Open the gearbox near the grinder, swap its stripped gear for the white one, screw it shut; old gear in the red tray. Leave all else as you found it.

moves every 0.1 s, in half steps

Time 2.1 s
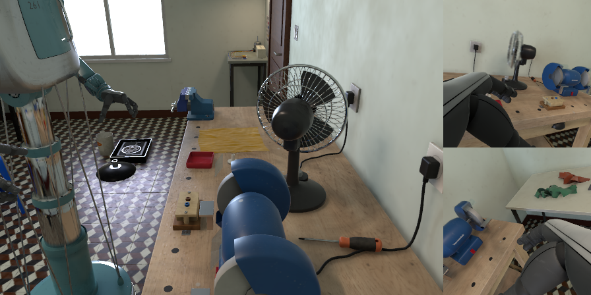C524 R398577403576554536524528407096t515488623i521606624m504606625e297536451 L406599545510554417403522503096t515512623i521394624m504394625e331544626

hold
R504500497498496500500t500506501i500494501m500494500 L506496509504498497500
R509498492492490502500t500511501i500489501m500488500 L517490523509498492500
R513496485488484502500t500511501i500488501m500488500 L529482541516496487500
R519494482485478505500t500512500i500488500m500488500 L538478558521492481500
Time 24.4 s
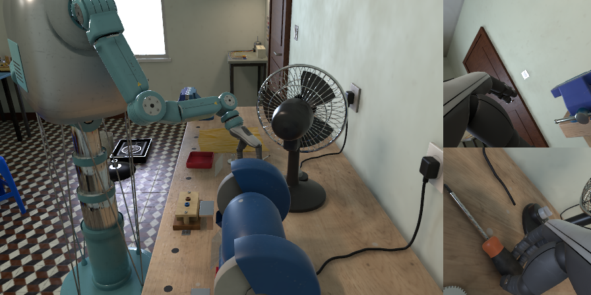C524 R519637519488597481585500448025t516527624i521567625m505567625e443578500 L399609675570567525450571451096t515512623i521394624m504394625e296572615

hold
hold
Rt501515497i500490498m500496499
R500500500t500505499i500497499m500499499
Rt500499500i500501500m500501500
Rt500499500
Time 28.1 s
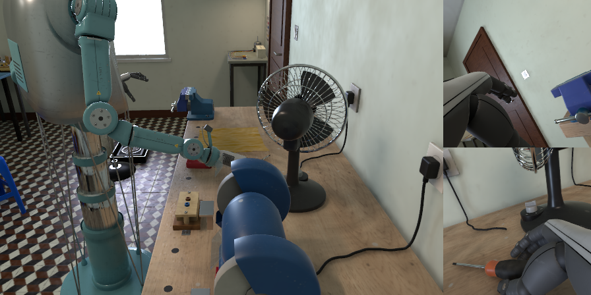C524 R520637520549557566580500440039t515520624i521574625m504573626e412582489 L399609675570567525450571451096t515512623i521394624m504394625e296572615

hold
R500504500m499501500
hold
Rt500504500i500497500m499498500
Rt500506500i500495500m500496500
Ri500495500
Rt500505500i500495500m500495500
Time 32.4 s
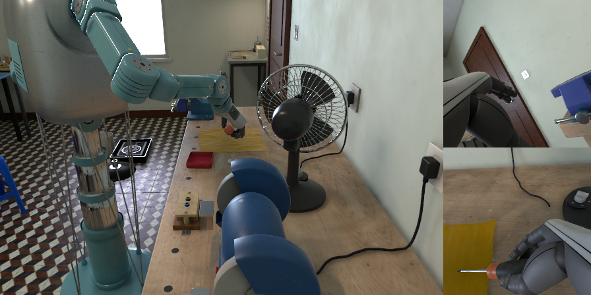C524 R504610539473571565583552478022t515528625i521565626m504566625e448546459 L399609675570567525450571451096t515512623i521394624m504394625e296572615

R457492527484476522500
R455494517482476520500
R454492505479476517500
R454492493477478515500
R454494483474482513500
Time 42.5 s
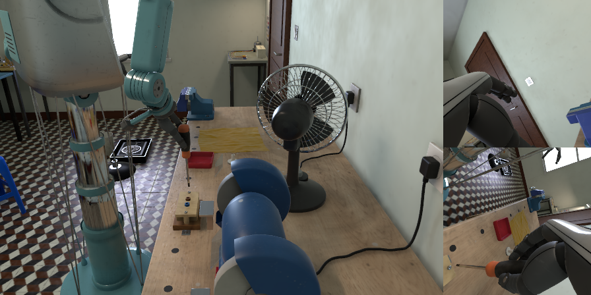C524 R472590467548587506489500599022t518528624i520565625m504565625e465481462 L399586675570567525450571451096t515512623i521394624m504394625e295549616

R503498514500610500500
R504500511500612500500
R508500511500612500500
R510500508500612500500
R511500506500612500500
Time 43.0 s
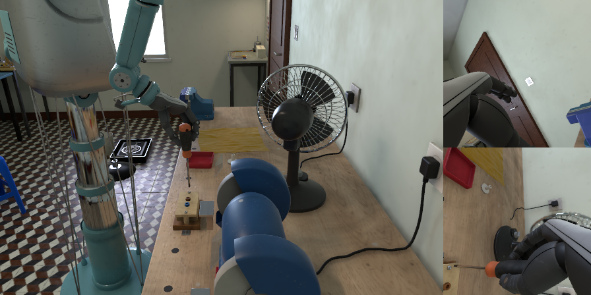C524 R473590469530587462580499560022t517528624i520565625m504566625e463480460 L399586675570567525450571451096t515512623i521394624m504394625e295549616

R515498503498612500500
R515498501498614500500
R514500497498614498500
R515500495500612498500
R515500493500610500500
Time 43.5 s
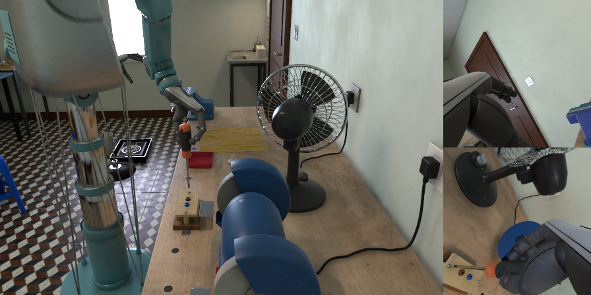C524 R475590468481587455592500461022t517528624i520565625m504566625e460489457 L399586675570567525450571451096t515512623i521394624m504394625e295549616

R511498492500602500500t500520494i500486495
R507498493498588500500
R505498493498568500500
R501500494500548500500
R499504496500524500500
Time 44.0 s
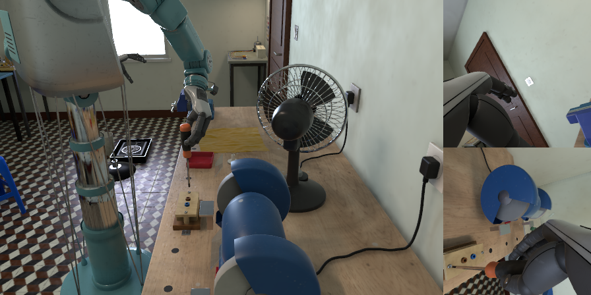C524 R476590467455587479542500409022t515528624i521564625m505566626e459496457 L399586675570567525450571451096t515512623i521394624m504394625e295549616

R500508498
R500506500
hold
hold
Rm500494498
hold
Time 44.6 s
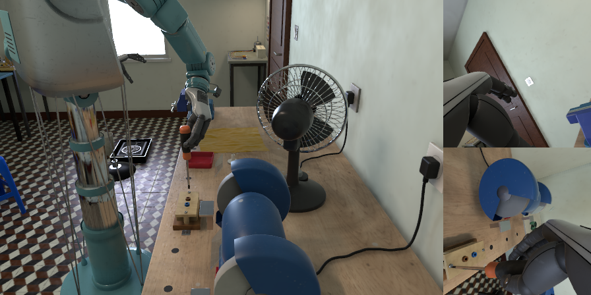C524 R476591467455587480539500408022t515528624i521564625m505566626e459498457 L399586675570567525450571451096t515512623i521394624m504394625e295549616

R502500500498500500500
R502502500
R502504500
R500508500
R500512500
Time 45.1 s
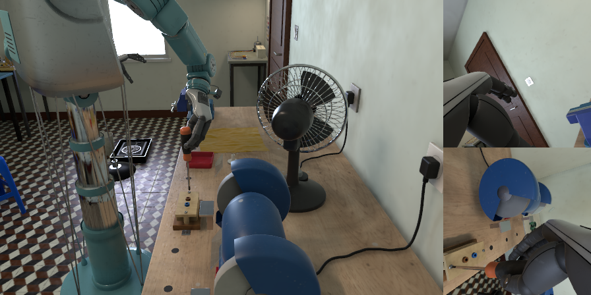C524 R476592467455587480539499408022t515528624i521564625m504566625e459499457 L399586675570567525450571451096t515512623i521394624m504394625e295549616

R500516500
R500510502500494500500
R499506504500484500500
R497506505500462500500
R493504506500438500500
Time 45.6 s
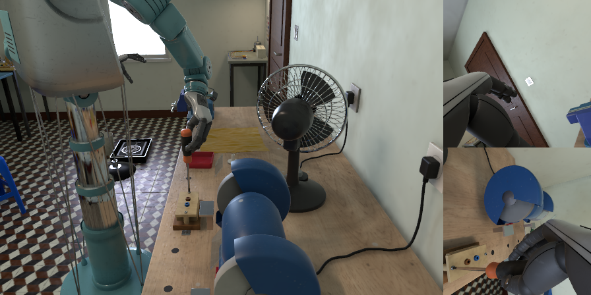C524 R476594467457587475547498412022t514528624i521564625m504566625e459501457 L399586675570567525450571451096t515512623i521394624m504394625e295549616

R489504508502418500500
R487506509502404502500
R485506507500400502500
R485504505500398502500
R484504503502398502500
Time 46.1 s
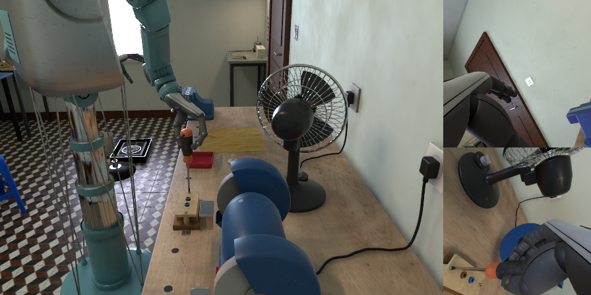C524 R475594468493586450598498483022t514528624i521564625m504566625e459492456 L399586675570567525450571451096t515512623i521394624m504394625e295549616

R484504501502398502500
R483504497500398502500t504520495m500493497
R483504495500398502500
R484504493500398502500e513484512
R487504488501398504500
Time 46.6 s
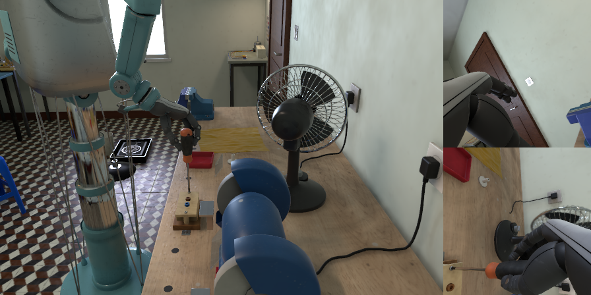C524 R473594469536586465572498569022t514528624i521564625m504566625e461484458 L399586675570567525450571451096t515512623i521394624m504394625e295549616

R489504486501398504500
R491504486500398502500
R495504485500398502500
R497504484498400502500
R499504486498412502500t505520494
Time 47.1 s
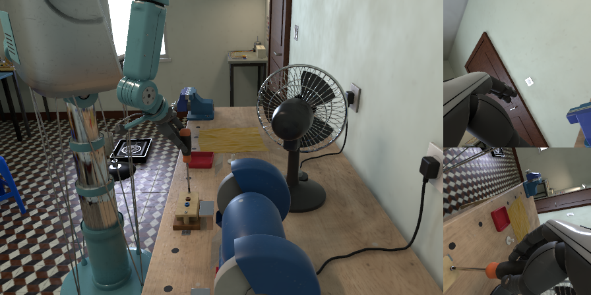C524 R472594467550587504496498600022t514527624i521564625m504566625e462484459 L399586675570567525450571451096t515512623i521394624m504394625e295550616

R502502487498430502500
R502492491500460500500
R500480498500490500500
R499478504500520500500
R500484508500548500500
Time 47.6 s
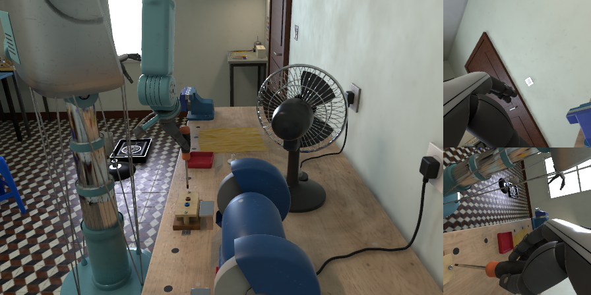C524 R472591466545587520462499592022t516527625i521564625m504565625e463482460 L399586675570567525450571451096t515512623i521394624m504394625e295550616

R498492511500578500500
R500496512500600500500
R503498514500610500500
R505500513500612498500
R508500511498614498500t501521493i499487496m500495498
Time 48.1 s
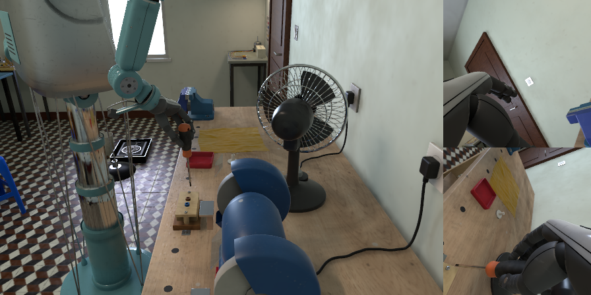C524 R473590468544587478548498588022t517527625i521564625m504565625e462479460 L399586675570567525450571451096t515512623i521394624m504394625e295550616

R510500508500614500500
R513498505500612500500
R515498505500612500500
R515500501500612500500t500520494
R516500497498612500500
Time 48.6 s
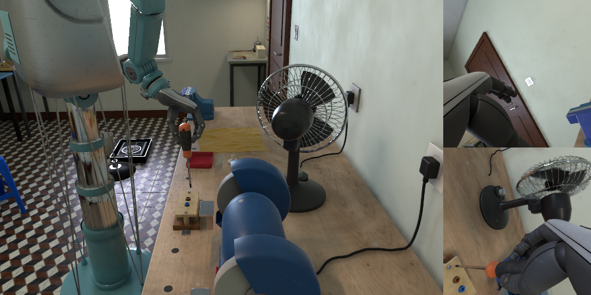C524 R474590469502587451600499502022t517528624i521564625m504566625e460485457 L399586675570567525450571451096t515512623i521394624m504394625e295550616

R515500495498612498500
R515498493498612498500
R513498491500602500500
R509498492500588500500
R505500493498568500500
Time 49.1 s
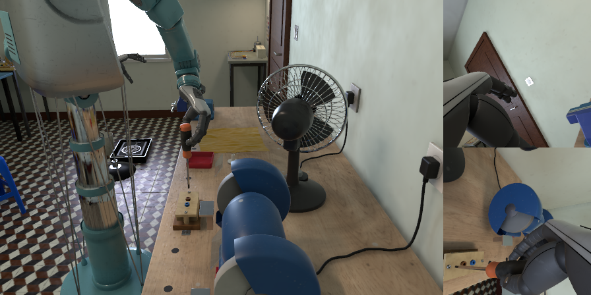C524 R476590468460587470559499419022t516528624i521564625m504566625e460495457 L399586675570567525450571451096t515512623i521394624m504394625e295550616

R501500496500548500500
R501504496500524498500
R502508498
R500506500498500500500
hold
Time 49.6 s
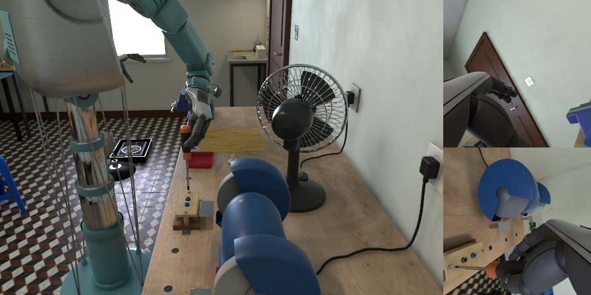C524 R476591467455587479539498408022t516528624i521564625m504566625e460498457 L399586675570567525450571451096t515512623i521394624m504394625e295550616

R500498500500500500500
hold
hold
R500500500505500497500
R500502498509502496500t500520494
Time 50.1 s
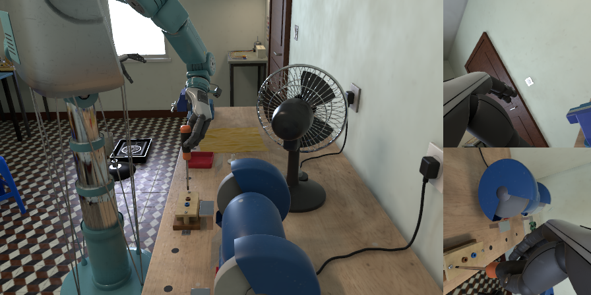C524 R476591467455587481539500408022t516528624i521564625m504566625e460497457 L399586675570567525450571451096t515512623i521394624m504394625e295550616

R500504498
R500506500
R500512500
R500516500500498500500
R498510502500492500500
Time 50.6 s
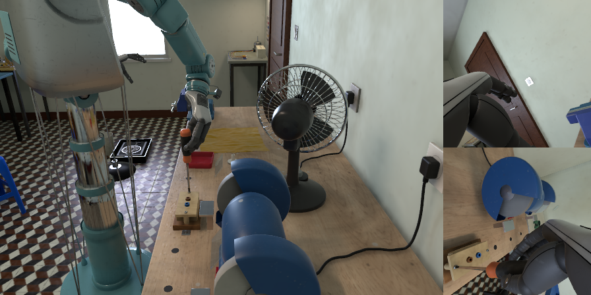C524 R476594467456588483539501408022t514528624i520564625m504566625e459497457 L399586675570567525450571451096t515512623i521394624m504394625e295550616

R499504504500484500500
R497504505500462500500
R495504507502440500500
R491504508502418500500
R487504509500404500500
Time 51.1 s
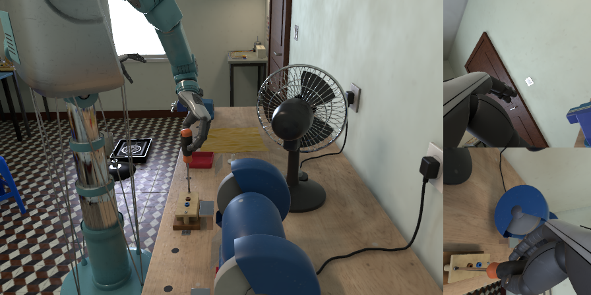C524 R476594468468588466574501433022t514528624i520564625m503566625e459494456 L399586675570567525450571451096t515512623i521394624m504394625e295550616

R487504509500400502500
R487504507500398502500
R484504503500398502500
R484504501502398502500
R485504499502398502500e510472510
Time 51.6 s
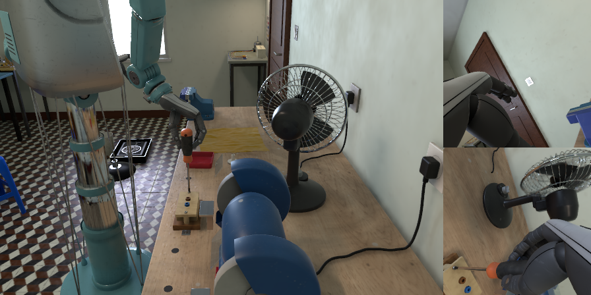C524 R475594469509588453598501519022t514528624i520564625m503566625e459486456 L399586675570567525450571451096t515512623i521394624m504394625e295550616

R485504495500398502500e513476512
R486504493500398502500
R486504491500398502500
R487504488500398502500
R491504486500398502500
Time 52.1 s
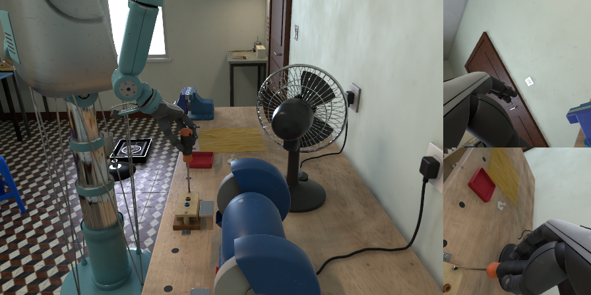C524 R473594468541588475550501586022t513528624i520564625m503567625e462481459 L399586675570567525450571451096t515512623i521394624m504394625e295549616

R495504485498398502500
R497504484498400502500
R499504486498412502500t504519494
R501502485498430502500
R502490491498460500500
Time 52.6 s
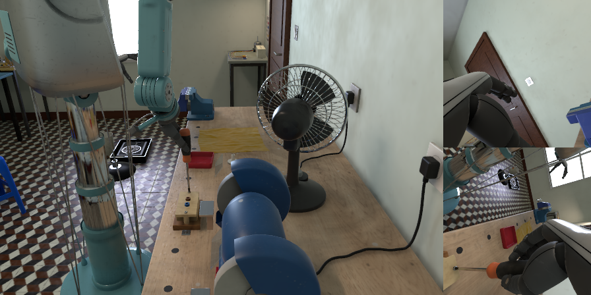C524 R472593466543588517461501592022t514528624i520564625m503566625e462483459 L399586675570567525450571451096t515512623i521394624m504394625e295549616

R502480498500490500500
R499478504500520500500
R498484509500548500500
R498492513500578500500
R503496514500600500500
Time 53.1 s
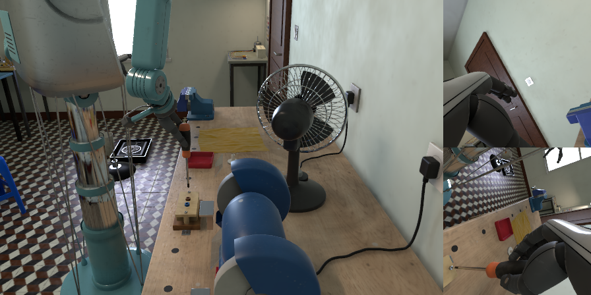C524 R472590467546589504489501599022t515528624i521564625m504566625e463478461 L399586675570567525450571451096t515512623i521394624m504394625e295549616

R504498511500610500500
R506498511500612500500e495500497
R508500511500614500500e497504496
R510500508498614500500e495514495
R511500506498612498500t501520494
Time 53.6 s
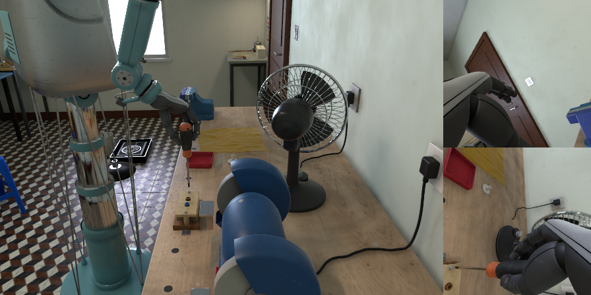C524 R473590469530589465574501568022t515528624i521564625m504566625e462478459 L399586675570567525450571451096t515512623i521394624m504394625e295549616

R513498503498612498500
R514498499500612500500
R516500497500612500500
R515500495500614498500
R513500493500612500500
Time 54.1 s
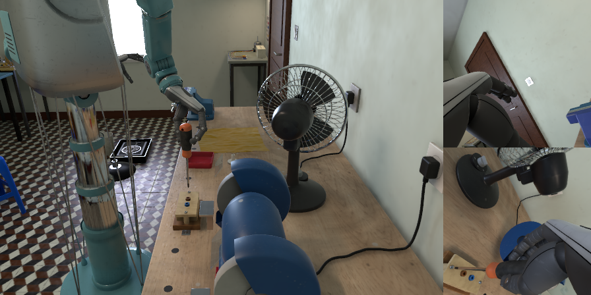C524 R475590468480588458592501460022t515528624i521564625m504566625e460487457 L399586675570567525450571451096t515512623i521394624m504394625e295549616

R511498492498602500500
R506498491498588500500
R505500493500568500500
R503500493500548500500
R501504496498524500500
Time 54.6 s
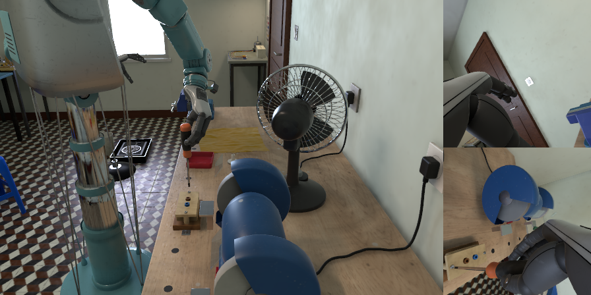C524 R476590467457588482541502409022t515528624i521564625m504566625e460493457 L399586675570567525450571451096t515512623i521394624m504394625e295549616

R500508498
hold
hold
hold
R500504502500500498500
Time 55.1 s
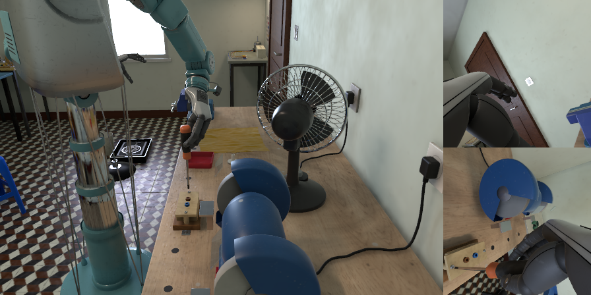C524 R476591467456588482539501408022t515528624i521564625m504566625e460495457 L399586675570567525450571451096t515512623i521394624m504394625e295549616

R500510502
R500516500
R500518500498498500500
R500510502498492500500
R499506504502484500500
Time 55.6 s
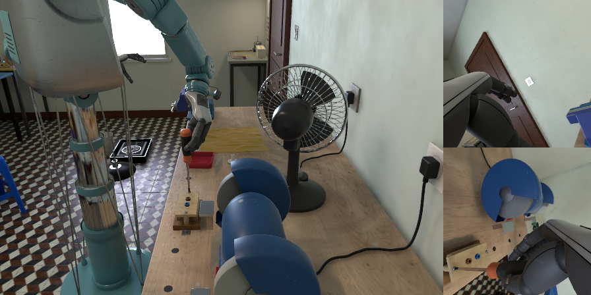C524 R476594467457588480541499409022t514528624i520564625m503566625e459499457 L399586675570567525450571451096t515512623i521394624m504394625e295549616

R497506505502462500500
R495506507500438500500
R489506508500418502500
R487504509500406502500
R485504507502400502500
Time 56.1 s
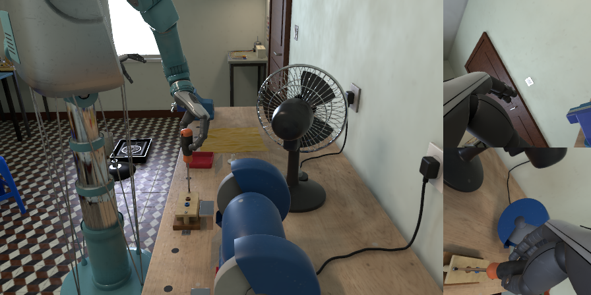C524 R476593468475588459585499447022t514528624i520564625m503567625e459494456 L399586675570567525450571451096t515512623i521394624m504394625e295549616

R485506505502398502500
R484506503500398502500
R484504501500398502500
R483504497502398502500
R485504495502398502500
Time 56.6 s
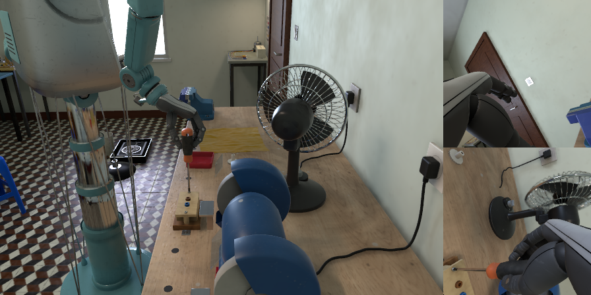C524 R474594469518588456593499537022t514528624i520564625m503567625e460484457 L399586675570567525450571451096t515512623i521394624m504394625e295549616

R486504493500398502500
R485504489498398502500
R487504486500398502500
R491504486500398502500
R492504483498396502500
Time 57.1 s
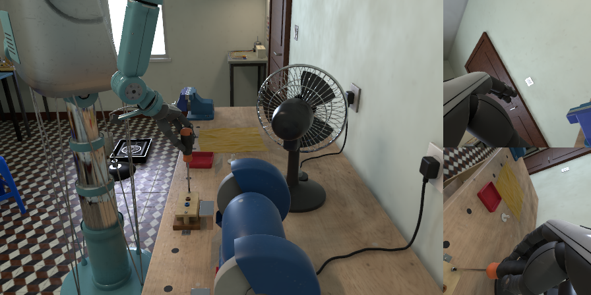C524 R473593468546588489524499597022t513528624i520564625m503567625e461481458 L399586675570567525450571451096t515512623i521394624m504394625e295549616

R496504482498400502500
R499504484498414502500
R502502487498430502500
R500492492498458500500t504519494i500486495m501494498
R502480498500490500500
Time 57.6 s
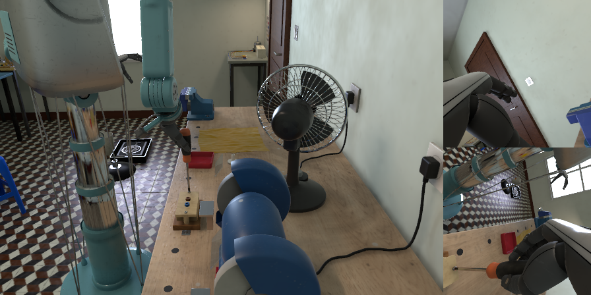C524 R472593466542588520456500590022t514528624i521564625m504567625e462483458 L399586675570567525450571451096t515512623i521394624m504394625e295549616

R499478504500522500500
R498484509500548500500
R498492511500576500500
R500496512500600500500
R503498514500610500500e500494502
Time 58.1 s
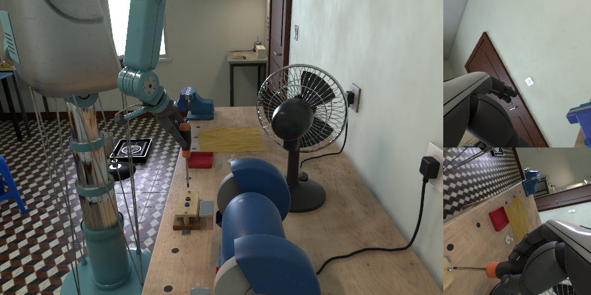C524 R472590468546588496509500600022t515528624i521564625m504566625e462478459 L399586675570567525450571451096t515512623i521394624m504394625e295549616

R506498511498612500500
R510500508498614500500
R512500510500614498500
R511500506500612498500
R513500503500612500500
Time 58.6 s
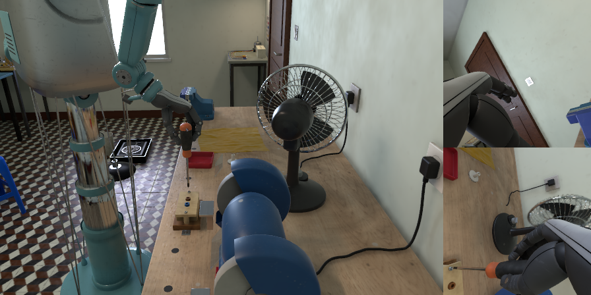C524 R474590469520588457591500542022t515528624i521564625m504566625e460480458 L399586675570567525450571451096t515512623i521394624m504394625e295550616

R516500501500612500500
R516498499498612500500
R515498495498614500500
R514500491498612498500
R513500491500602498500
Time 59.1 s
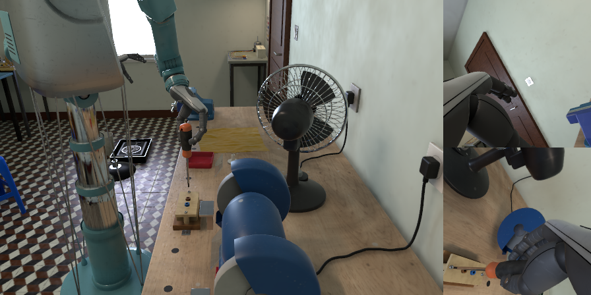C524 R475590468476588459587501451022t515528624i521564625m504566625e459490456 L399586675570567525450571451096t515512623i521394624m504394625e295550616

R509498492500588498500
R505498493500568500500
R501500494500548500500
R501504496498524500500
R502508500
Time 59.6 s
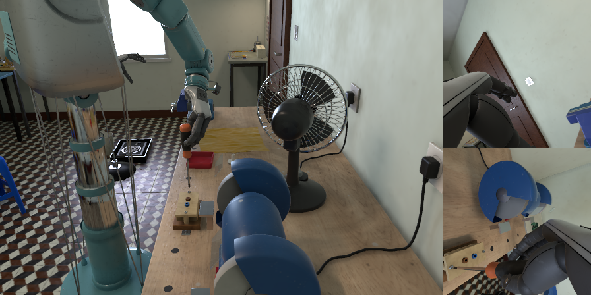C524 R476590467456588482539500408022t515528624i521564625m504566625e460495457 L399586675570567525450571451096t515512623i521394624m504394625e295549616

R500506500500500500500
hold
hold
hold
R500504500
